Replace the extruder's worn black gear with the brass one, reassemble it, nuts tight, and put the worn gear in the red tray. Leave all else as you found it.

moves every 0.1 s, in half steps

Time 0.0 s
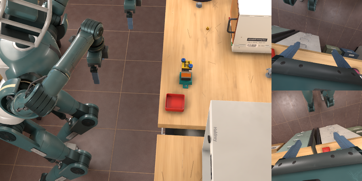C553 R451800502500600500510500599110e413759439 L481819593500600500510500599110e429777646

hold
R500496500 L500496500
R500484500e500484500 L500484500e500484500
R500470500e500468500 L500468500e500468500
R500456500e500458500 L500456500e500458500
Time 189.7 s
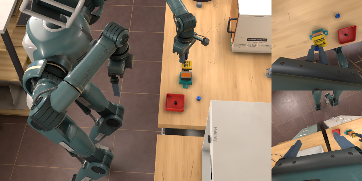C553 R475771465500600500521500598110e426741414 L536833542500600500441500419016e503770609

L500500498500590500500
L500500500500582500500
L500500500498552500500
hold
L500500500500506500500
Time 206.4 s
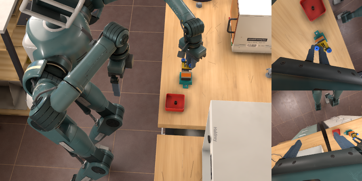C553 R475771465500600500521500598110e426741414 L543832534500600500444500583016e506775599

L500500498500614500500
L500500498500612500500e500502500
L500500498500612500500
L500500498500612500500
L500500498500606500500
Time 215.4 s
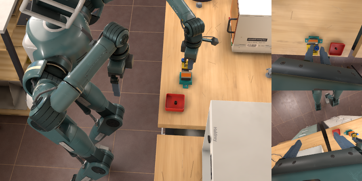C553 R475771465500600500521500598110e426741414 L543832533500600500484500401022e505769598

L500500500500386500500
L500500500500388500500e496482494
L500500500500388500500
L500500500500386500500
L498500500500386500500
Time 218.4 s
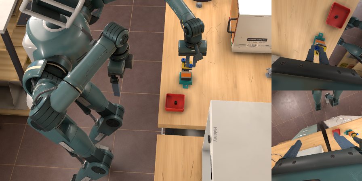C553 R475771465500600500521500598110e426741414 L543832534500600500401500514016e506773599

L500498498500612500500e500502500
L500500498500612500500
L500500498500614500500
L500498498500614500500
L500498498500612500500
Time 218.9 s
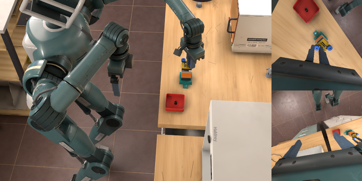C553 R475771465500600500521500598110e426741414 L543832534500600500463500593016e506775599

L500498498500612500500
L500498498500614500500
L500498498500614500500
L500498498500606500500e500500500
L500498498500566500500
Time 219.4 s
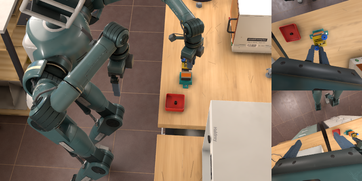C553 R475771465500600500521500598110e426741414 L543832533500600500560500580016e507777600

L500498498500524500510
L500498498500498500506
L500500500500482500500
L500502502500444500500
L500500502500408500500
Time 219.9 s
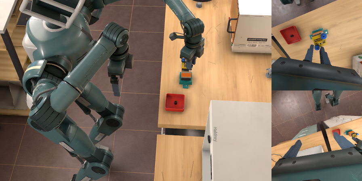C553 R475771465500600500521500598110e426741414 L543832533500600500553500585022e507777600

L500500500500390500500
L500500500500388500500
L500500500500386500500e498486498
L500500500500386500500
L500500500500386500500
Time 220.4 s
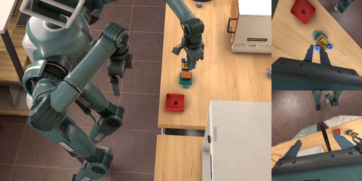C553 R475771465500600500521500598110e426741414 L543832533500600500464500593022e506775599

L500500500498388500500
L500500500498388500500
L500500502500388500500
L500500500500388500500e498488498
L500500500500386500500
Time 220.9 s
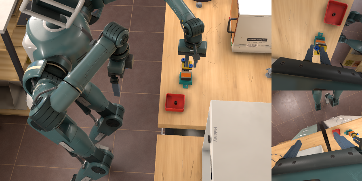C553 R475771465500600500521500598110e426741414 L543832533500600500400500506022e506773599

L500500500500386500500
L500500500500388500500
L500500500500388500500e496486500
L500500500500388500500
L500500500500386500500
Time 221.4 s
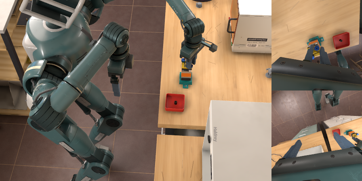C553 R475771465500600500521500598110e426741414 L543832533500600500445500416022e506770598

L500500500500388500500
L500500500500388500500
L500500500500386500500e496482496
L500500500500386500500
L500500500500388500500
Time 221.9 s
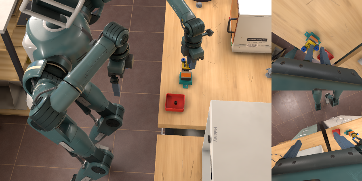C553 R475771465500600500521500598110e426741414 L543832533500600500545500411022e505766597

L500500500500388500500
L500500500500388500500
L500500500500388500500
L500500500500394500500
L500500500500432500500
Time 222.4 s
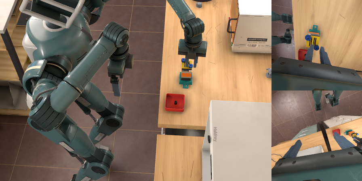C553 R475771465500600500521500598110e426741414 L543832533500600500600500492022e504763596

hold
hold
hold
L500500500500506500490
L500500500500518500500
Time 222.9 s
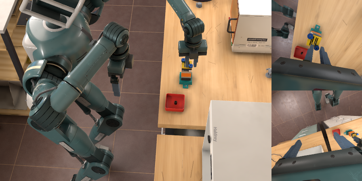C553 R475771465500600500521500598110e426741414 L543832533500600500600500501020e504763596

L500500500500552500500
L500500500500586500500e502506502
L500500500500602500500
L500500500500604500495
L500500500500604500500
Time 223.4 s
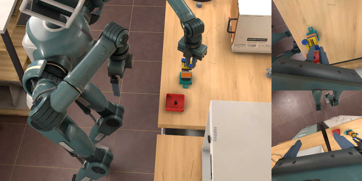C553 R475771465500600500521500598110e426741414 L543832533500600500575500434016e505765597

L500500500500604500500
L500500500500604500500
L500500500500604500500
L500500500500606500500
L500500498500606500500
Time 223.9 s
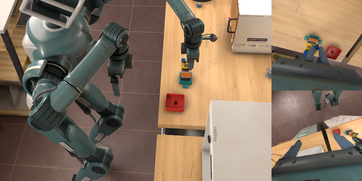C553 R475771465500600500521500598110e426741414 L542832533500600500498500400016e505769598

L500500498500604500500e500504500
L500500498500604500500
L500500498500604500500
L500500498498606500500
L500500498498604500500
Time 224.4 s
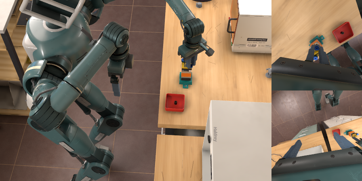C553 R475771465500600500521500598110e426741414 L543832534500600500411500454016e506772599

L500500498500598500500
L500500498500562500500
L500500498500522500510
L500500498498498500506
L500500498498482500500
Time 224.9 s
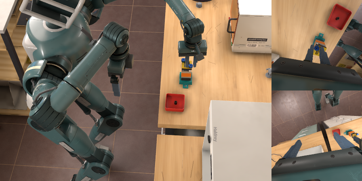C553 R475771465500600500521500598110e426741414 L543832533500600500400500497022e506773599

L500500500500448500500
L500498502500416500500e498486498
L500498500500402500500
L500500500500398500500
L500502500500398500500
